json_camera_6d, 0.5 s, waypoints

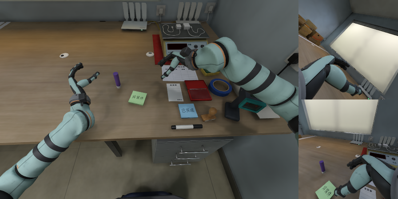R 51 -118 484, -68 47 56, -5 -80 60, 67, tips 13 0 105, 17 80 107, 3 79 105. L -237 -114 482, 43 -77 47, 89 45 -7, 63, tips 13 -3 106, 18 -79 106, 4 -78 105. Camera 499, 1 -61 -79
{"right": {"position": [0.051, -0.118, 0.484], "rotation": [-0.730, -0.380, -0.568, -0.055, -0.796, 0.603], "gripper": 0.067, "thumb": [0.013, 0.000, 0.105], "index": [0.017, 0.080, 0.107], "middle": [0.003, 0.079, 0.105]}, "left": {"position": [-0.237, -0.114, 0.482], "rotation": [0.156, -0.452, -0.878, 0.890, 0.450, -0.073], "gripper": 0.063, "thumb": [0.013, -0.003, 0.106], "index": [0.018, -0.079, 0.106], "middle": [0.004, -0.078, 0.105]}}

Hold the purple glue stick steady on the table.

{"right": {"position": [-0.060, -0.144, 0.531], "rotation": [-0.793, -0.249, -0.556, -0.148, -0.806, 0.573], "gripper": 0.063, "thumb": [0.013, 0.002, 0.104], "index": [0.018, 0.079, 0.106], "middle": [0.003, 0.076, 0.105]}, "left": {"position": [-0.227, -0.092, 0.554], "rotation": [0.154, -0.595, -0.789, 0.792, 0.552, -0.262], "gripper": 0.060, "thumb": [0.012, -0.005, 0.105], "index": [0.018, -0.077, 0.106], "middle": [0.004, -0.075, 0.106]}}
